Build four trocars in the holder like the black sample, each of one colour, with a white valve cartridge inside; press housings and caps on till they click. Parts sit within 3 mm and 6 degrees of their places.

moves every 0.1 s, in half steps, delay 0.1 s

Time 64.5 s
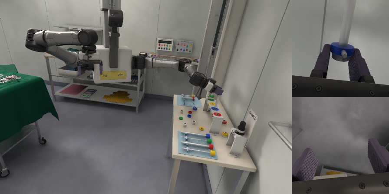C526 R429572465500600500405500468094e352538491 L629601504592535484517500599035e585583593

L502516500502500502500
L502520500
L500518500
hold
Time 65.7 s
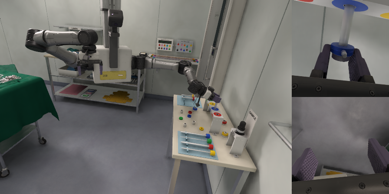C526 R429572465500600500405500468094e352538491 L629617504592536485517499599035e584588592

L500550500
L500538500
L500520500
hold
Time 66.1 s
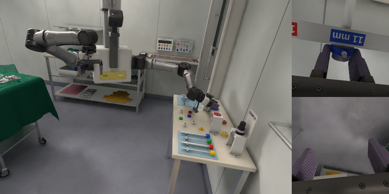C526 R429572465500600500405500468094e352538491 L629628504592536485517499599035e584592590

hold
L500500500500500500510
hold
hold
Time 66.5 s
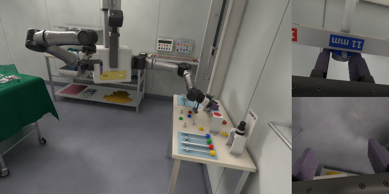C526 R429572465500600500405500468094e352538491 L629629504592536485517499599036e584592590

hold
hold
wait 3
L486486503e502488502
L471468509500500500496
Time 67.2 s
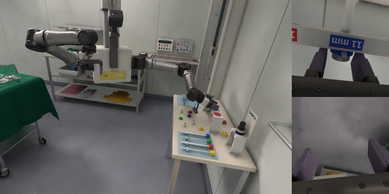C526 R429572465500600500405500468094e352538491 L629629504592536485517499599045e584592590

L463454528501500508500
L467454551502500516500
L482460578505500526500
L498470599505500534500
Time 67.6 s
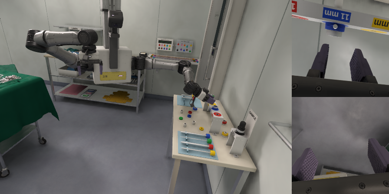C526 R429572465500600500405500468094e352539491 L621620511589543485517500599041e585588597

L507474608506500538500e497484609
L507476610506500540500
L505474608508500539500
L504476606508500539500
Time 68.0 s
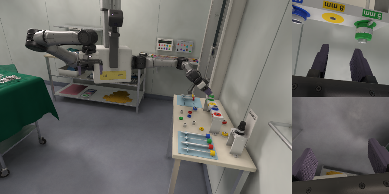C526 R429572465500600500405500468094e352538491 L622615533575565487517500599041e584585618

L504474606506500540500
L504474606506500538500
L503474608508500537500
L502476606508500537500
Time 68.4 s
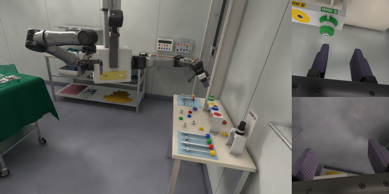C526 R429572465500600500405500468094e352539491 L623609555554583490518500598041e580586635

L502486598506498540500
L501500590506498540500e481510536
L500520580508500537500e485514530
L499538570508500537500
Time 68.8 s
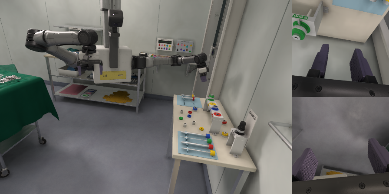C526 R429572465500600500405500468094e352538491 L623607575529595494517501599041e575588646

L498558559508500537500
L497574549508500537500
L496590539508500537500
L495600533508500537500
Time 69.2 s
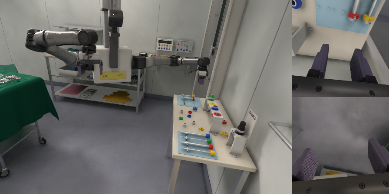C526 R429572465500600500405500468094e352539491 L622620586503600499517500599041e573589651

L495602529506500538500
L497598528506500536500e508508481
L496586524505500530500
L496570519504500524500
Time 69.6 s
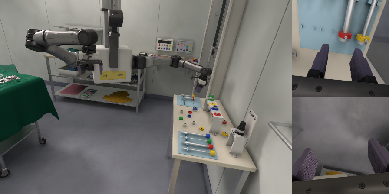C526 R429572465500600500405500468094e352538491 L622641592477597504517500599041e574589649

L498552516504500518500
L499536512503500514500
L501518506
hold
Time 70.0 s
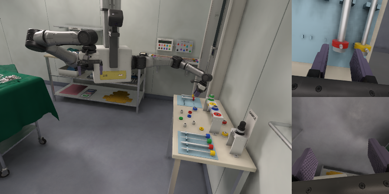C526 R429572465500600500405500468094e352538491 L621651595465593506517500599041e576589644

hold
L502514498
L504532498
L504542498
L502542500
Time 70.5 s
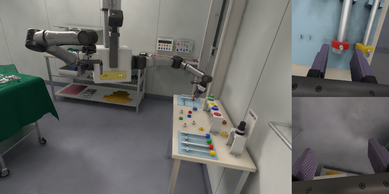C526 R429572465500600500405500468094e352538491 L621654595465593506517500599041e577589643

L500536500
L500528502
hold
L500504500
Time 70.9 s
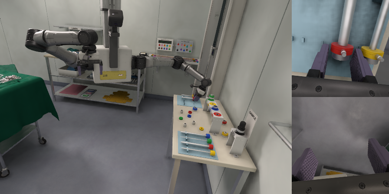C526 R429572465500600500405500468094e352538491 L622662595465593506517500599041e578589640

L500500500
hold
L500500500500500500460
L500500500500500500460
L500500500500500500460
L500500500500500500462
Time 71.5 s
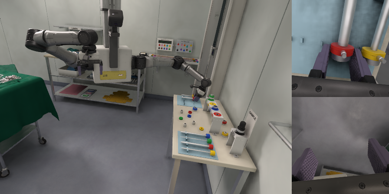C526 R429572465500600500405500468094e352538491 L622662595465593506517500599036e578589640

hold
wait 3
L500478500
L500454496
L498434478499498492500
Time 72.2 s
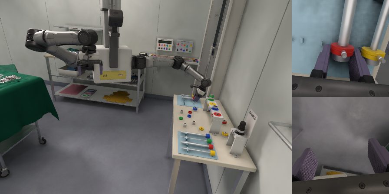C526 R429572465500600500405500468094e352538491 L622661595465593506517500599035e578589640

L498426456498500482500
L493432430495500472500
L491444412493500467500
L490452402492500463500e505502485
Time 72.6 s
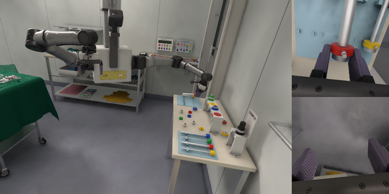C526 R429572465500600500405500468094e352538491 L621647587476597504517500599035e577589644

L492452402492500463500e510502477
L493450404494500462500
L491448404494500462500
L490450402492500461500
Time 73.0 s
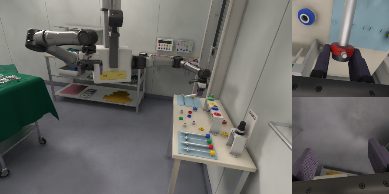C526 R429572465500600500405500468094e352538491 L619637567502600500517500599035e579588639

L491450404492500461500
L491448404492500463500
L491448404494500462500
L492446402494500460500
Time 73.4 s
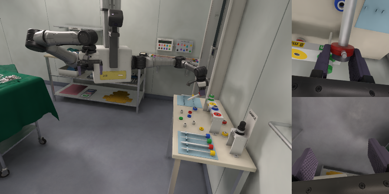C526 R429572465500600500405500468094e352538491 L617626548530595495516500599035e582586629

L491448404492500461500
L491446404492502463500
L491446404494500462500e506480417
L493446404494500462500e502474417
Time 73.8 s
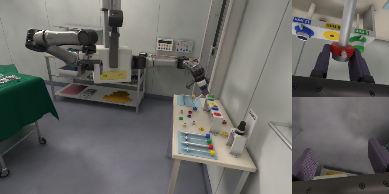C526 R429572465500600500405500468094e352538491 L615615528555583490517500599035e585583613

L497448404492500461500
L505454407492500461500
L513458408494500460500
L527466411494500462500
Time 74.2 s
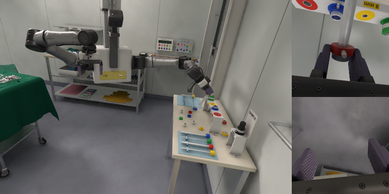C526 R429572465500600500405500468094e352538491 L615605508575565487517500599035e585579595

L538472414494500464500
L543482425495500468500
L538492440495502474500
L527508463496502482500
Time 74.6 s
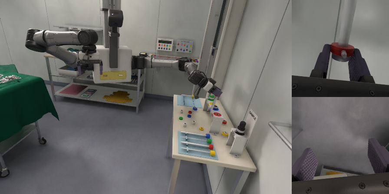C526 R429572465500600500405500468094e352538491 L621599492588546486516500599035e582578579

L514520483
L506518497500500498500
L502508502
hold
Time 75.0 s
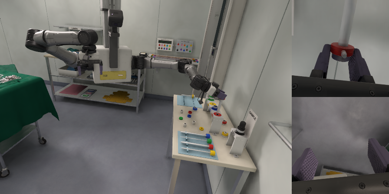C526 R429572465500600500405500468094e352538491 L625601485592536484517500599035e580580574

hold
L502510500
L504518500502500498500e500502496
Re500504498 L502522500e500500496
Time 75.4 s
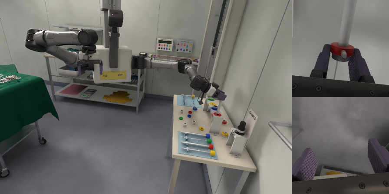C526 R429572465500600500405500468094e352538491 L626602485592536484517500599035e580580574

L500518500500500500500
hold
hold
hold
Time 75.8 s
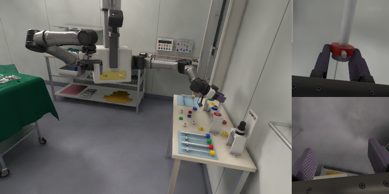C526 R429572465500600500405500468094e352539491 L626605485592536484517500599035e580581574

L500524500
L500548500
L500568500
L500574500
